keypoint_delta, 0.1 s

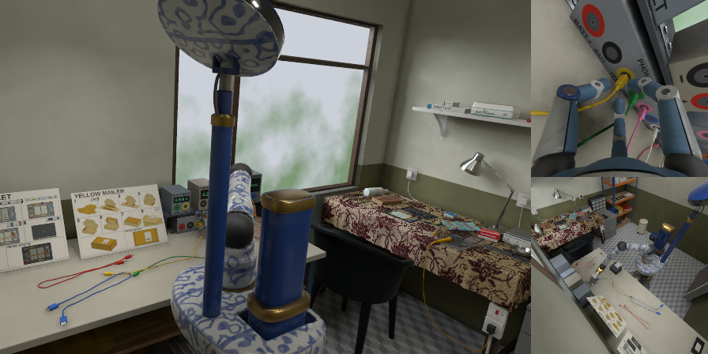R -247 771 1850, -54 51 68, 53 -42 74, 30, tips 0 -23 147, 19 11 146, -20 11 147. Base. Camera 818, 2 26 97, 100 -9 0

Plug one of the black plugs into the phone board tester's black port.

R510490487497502497502499504t500500501i501501500m500500500 B500500500
